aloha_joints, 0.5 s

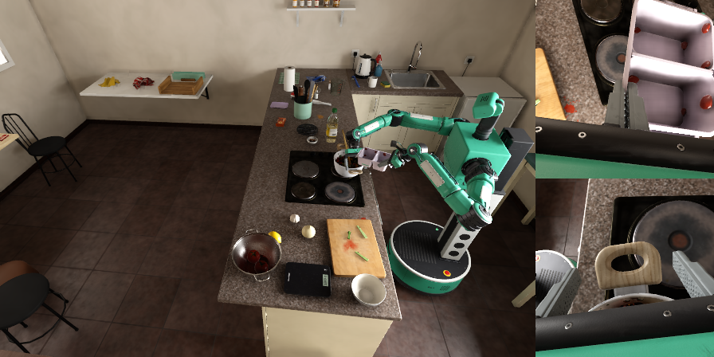R joints 93 8 -93 57 -49 70 -68, 685 114 145, -22 63 -75, 94 33 0, 108. L joints 114 69 -85 117 90 -71 -144, 583 304 333, 64 -27 -72, -30 -95 8, 2. Torso joints 629. Base. Camera 834 1632 1305, 21 -73 -65, -97 -25 -3
[1.981, 1.211, -1.485, 2.042, 1.566, -1.238, -2.521, 0.02, 1.617, 0.137, -1.621, 0.994, -0.848, 1.223, -1.182, 0.98, 0.629, 0.000, 0.000, 0.000]

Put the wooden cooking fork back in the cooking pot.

[1.981, 1.211, -1.485, 2.043, 1.566, -1.236, -2.520, 0.00, 1.590, 0.121, -1.629, 0.990, -0.862, 1.198, -1.186, 0.98, 0.629, 0.000, 0.000, 0.000]
